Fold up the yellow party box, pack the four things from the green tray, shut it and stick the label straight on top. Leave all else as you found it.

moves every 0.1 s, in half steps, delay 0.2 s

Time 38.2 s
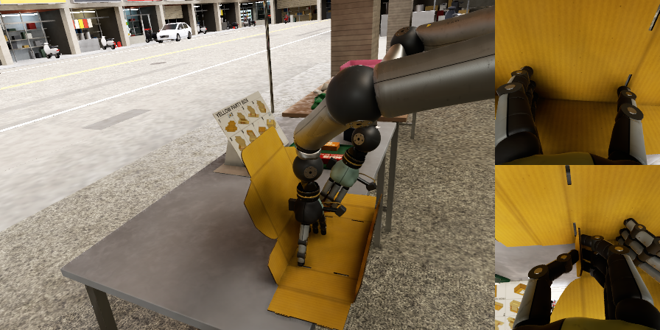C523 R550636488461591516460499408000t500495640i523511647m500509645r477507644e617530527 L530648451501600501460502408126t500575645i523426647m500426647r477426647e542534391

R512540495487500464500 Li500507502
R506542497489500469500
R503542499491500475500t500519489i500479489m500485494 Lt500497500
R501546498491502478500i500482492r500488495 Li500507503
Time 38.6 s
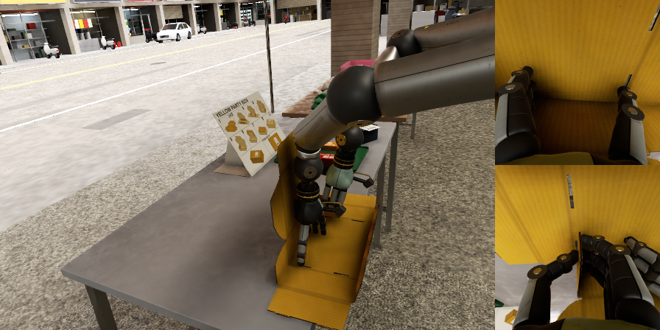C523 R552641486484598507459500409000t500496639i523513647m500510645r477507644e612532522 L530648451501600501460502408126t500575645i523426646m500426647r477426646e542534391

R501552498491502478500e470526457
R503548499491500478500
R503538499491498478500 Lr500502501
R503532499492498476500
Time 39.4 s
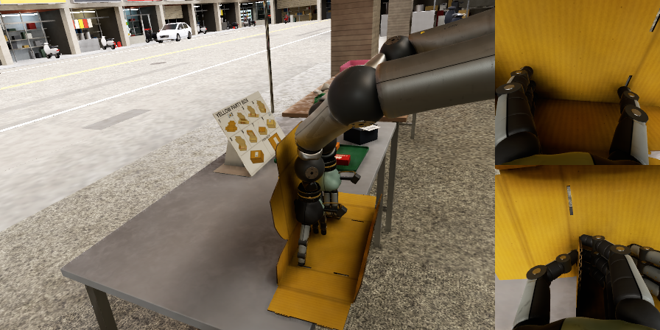C523 R552645487511599494458499409000t500495639i523512647m500509645r477506644e602535510 L530648451500600502460502408126t500576645i523426646m500426647r477426647e542534390

Li500507503
hold
L508504493
L517472489
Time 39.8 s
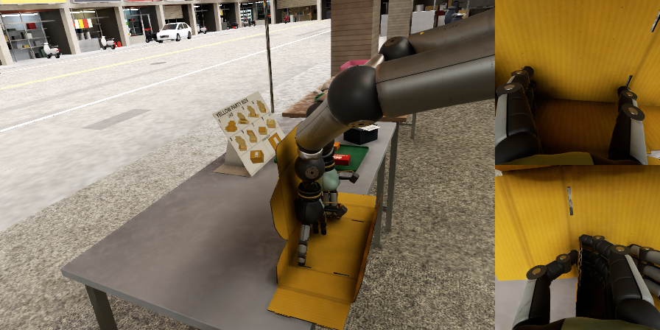C523 R551645487513599494458499409000t500495639i523512647m500509645r477506643e601535508 L530648451500600502461502408126t500576645i523426647m500427647r477426647e542534390

L524434483m500501500
R505524498502500496500 L525404482t500501499i500499500m500499499r500499499
L513410462i500495498r500498499
L491432435t500502499i500494498e473446439
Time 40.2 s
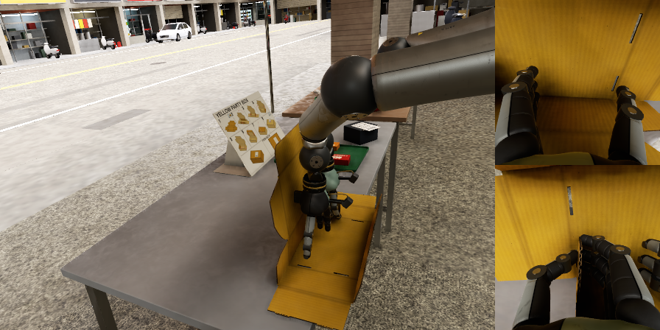C523 R551645487513599493458499409000t500495639i523512647m500509645r477506643e601535509 L534638448499600498461498408126t500574646i523432649m500428648r477428648e540530388

L470456415i500496498m500499500
L458472404499498497500
L454488402
L454496402498500499500
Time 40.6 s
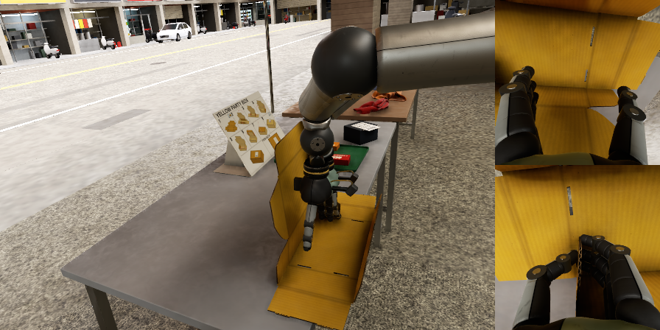C523 R551645487513599494458500409000t500495639i523512647m500509645r477506644e601535508 L531625434498600498461497408126t500575645i523427647m500426647r477426647e534518374

L455504404
L453512404e500492426
L452520405
L452526405498500499500
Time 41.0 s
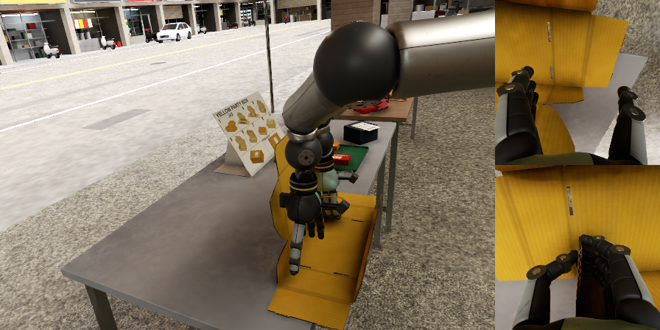C523 R551645487513599494458500409000t500495639i523512646m500509645r477506644e601535508 L521624413498600497462497408126t500576645i523426647m500426647r477426647e532516354

L447534416
L435542435495502502500
L423544458494502503500
L412544483494502503500
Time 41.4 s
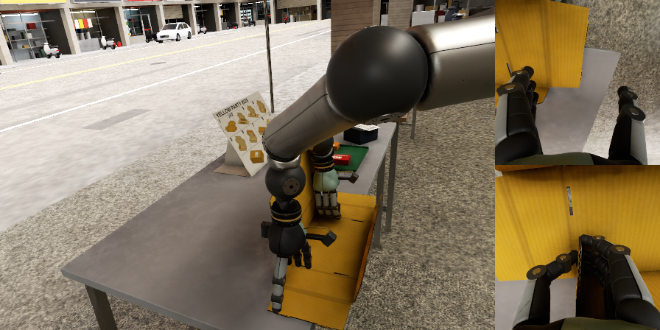C523 R551645487513599494458500409000t500495639i523512646m500509645r477506644e601535508 L509631394499600497462496408126t500576645i523426647m500426647r477426647e533517340

L407532510494502503500e496526581
L410520539
L440508563
L490504576
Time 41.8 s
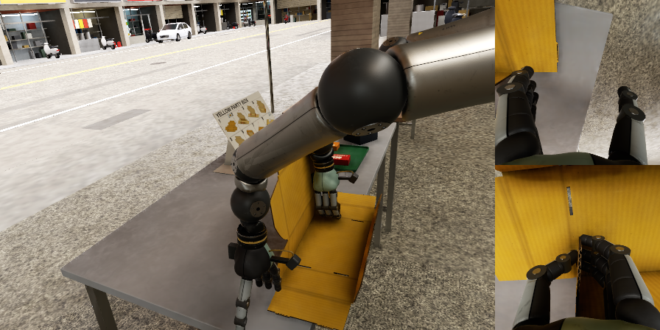C523 R551645487513599494458500409000t500495639i523512646m500509645r477506644e601535508 L490639392497600493460492409126t500576645i523426647m500426647r477426647e532523350

L532502564
L558502532
L571502506
L582502493
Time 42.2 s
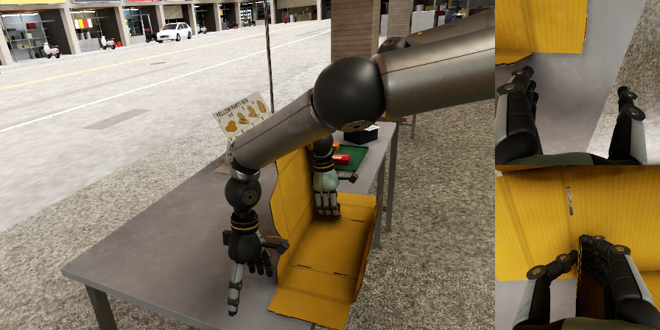C523 R551645487513599494458500409000t500495639i523512646m500509645r477506644e601535508 L490640405497600492460491409126t500576645i523426647m500426647r477426647e533527365

L585502501e497492467
L586502522e499492493
L583502541i500499500
L575500550
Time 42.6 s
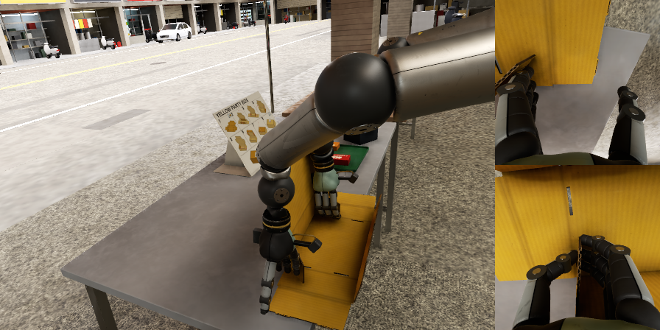C523 R551645487513599494458500409000t500495639i523512646m500509645r477506644e601535508 L507640405496600492461491409126t500576645i523427647m500426647r477426647e532525357

L567502557i500498499
L559502569i500495498
L533502585i500494497m500494497r500494497
L498500591i500490496m500490496r500489495
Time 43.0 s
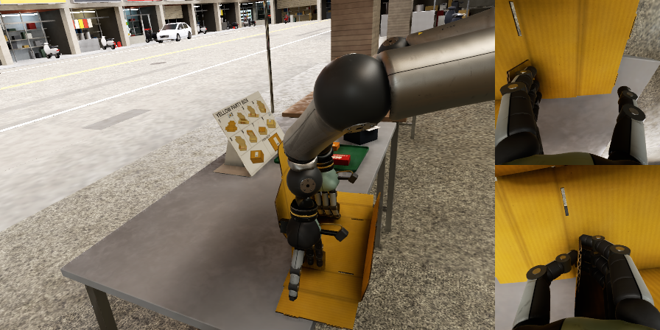C523 R551645487513599494457501409000t500494640i523513647m500509645r477505643e601535508 L522640413496600491461490408126t500576645i523431649m500432649r477433650e533525361

L484500575i500492497m500488495r500484494
L487500534i500499500m500497499r500484494
L504500488r500489495e499494493
L519498456i500502501m500502501e492490464
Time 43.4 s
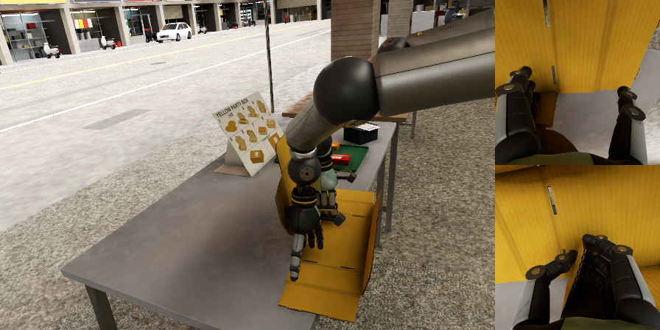C523 R550645488513599494457500410000t500493640i523516648m500508644r477500641e601535508 L523641428497600492460491409126t500576645i523424646m500424646r477428647e535528373

L509500435e490490445
L481500427r500499499
L455500431r500504502
L440500437r500506503
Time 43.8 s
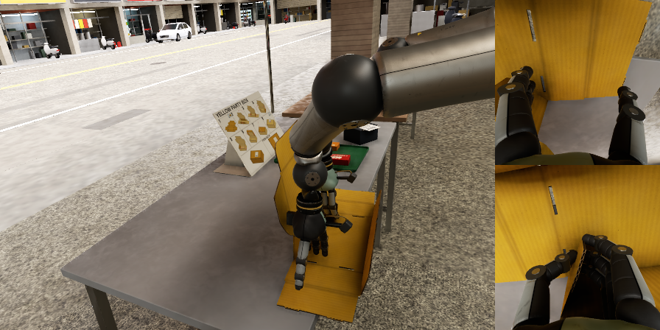C523 R551645488513599494457501410000t500493640i523516648m500508644r477500641e601535508 L524640418496600492460491409126t500576645i523425647m500425646r477419643e533526367

L458498429r500506503
L496494412
L524492397e505482408
R513524489 L533492398e511478404
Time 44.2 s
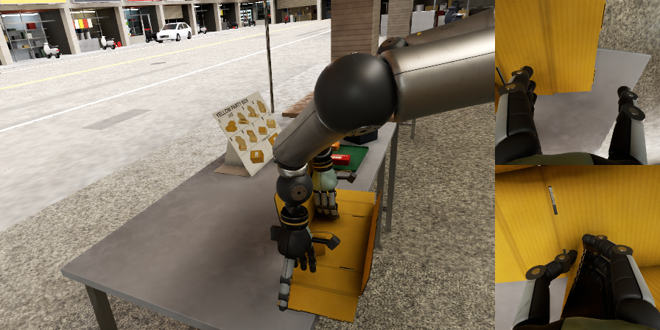C523 R550645488513599494457501410000t500493640i523516648m500508644r477500641e601535508 L515640403496600492460491409126t500576645i523425647m500426647r477424646e532524354

L544496406
L559500416
L576504431499500497500e527516422
L590506448
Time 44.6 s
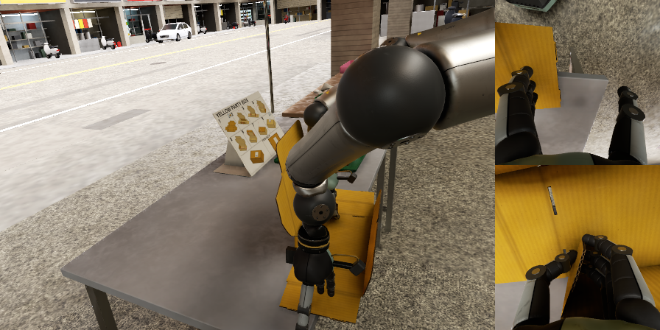C523 R551645487513599494457501410000t500493640i523516648m500508644r477500641e601535508 L523639382496600492460491409126t500576645i523425647m500426647r477425646e535521333

L597508465
L602510481500500500500
L588512512
L563514548
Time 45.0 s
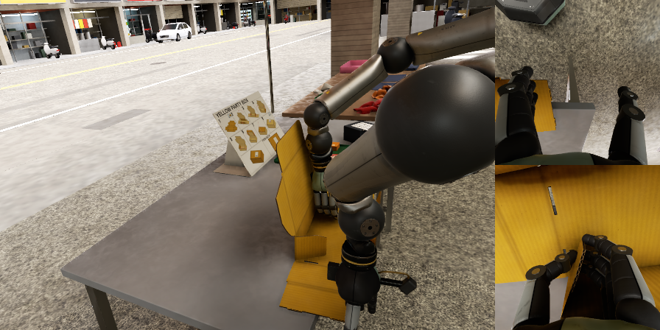C523 R551645487513599494457501410000t500493640i523516648m500508644r477500641e601535508 L542640371496600492460492409126t500576645i523425647m500426647r477425646e540524319

L515512562e475516570
L464508551e480500555
L436502546
L431500550
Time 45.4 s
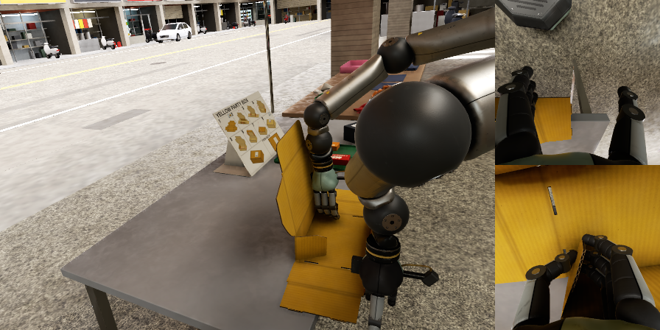C523 R551645487513599494457501410000t500493640i523516647m500508644r477500641e601535508 L551643380497600492460491409126t500576645i523425647m500426647r477425646e538529327

L445500562
L459498578
L474498588
L484498591i500498499e492506586
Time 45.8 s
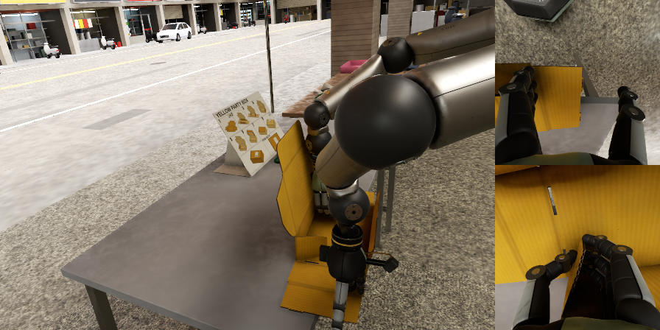C523 R551645487514599494457501410000t500493640i523516647m500508644r477500641e601535508 L538643392497600492460492409126t500576645i523428648m500427647r477425646e535528337

L498500591e496508586
L512502590501500503500i500491496e501512584
L536504570i500485494e504512570
L558502541i500482493m500507504
